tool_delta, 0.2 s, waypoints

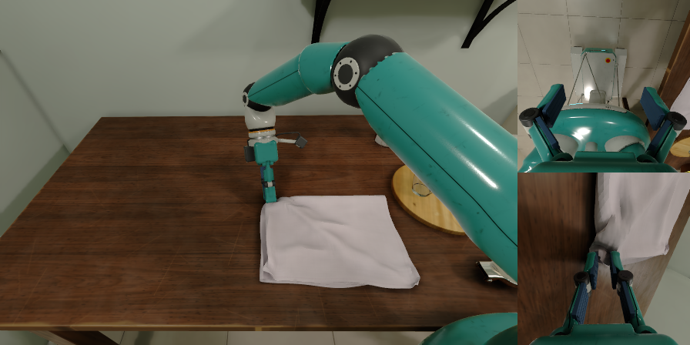R 21 479 419, 11 83 -55, 16 -56 -81, 16. L -81 275 -98, 0 100 0, 1 0 100, 96. Camera 506, -1 69 72, 100 1 0

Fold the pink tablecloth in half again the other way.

R500497496501500500508 L500500500
